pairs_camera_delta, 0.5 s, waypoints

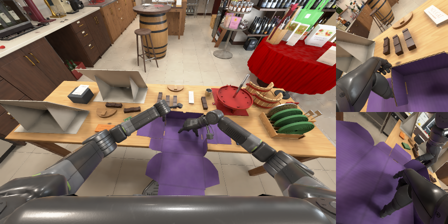R 128 139 721, -1 61 79, -98 -16 11, 73, tips 15 -14 122, 15 104 124, 7 43 74, -10 40 66, -21 39 60. L -38 26 776, 0 64 77, 23 74 -63, 57, tips 15 -11 124, 21 -82 125, 4 -83 125, -12 -83 122, -28 -85 109. Base. Head 0 52. Camera 1464, 0 -62 -78

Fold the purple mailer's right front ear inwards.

R: position x=+2 y=+7 z=+6 rotation rx=-0.7 ry=+0.6 rz=-0.6 grip=-15 thumb thumb_x=+0 thumb_y=+13 thumb_z=+3 index index_x=+1 index_y=-12 index_z=+3 middle middle_x=+0 middle_y=+0 middle_z=+0 ring ring_x=+0 ring_y=+0 ring_z=-1 little little_x=+0 little_y=+0 little_z=+0 | L: position x=+16 y=+2 z=-1 rotation rx=+0.0 ry=+2.5 rz=+3.0 grip=-18 thumb thumb_x=+0 thumb_y=-9 thumb_z=+0 index index_x=+0 index_y=+10 index_z=+0 middle middle_x=+0 middle_y=+10 middle_z=+0 ring ring_x=+0 ring_y=+10 ring_z=+0 little little_x=+0 little_y=+12 little_z=+0 | base forward=+0 left=+0 turn_left=+0.0
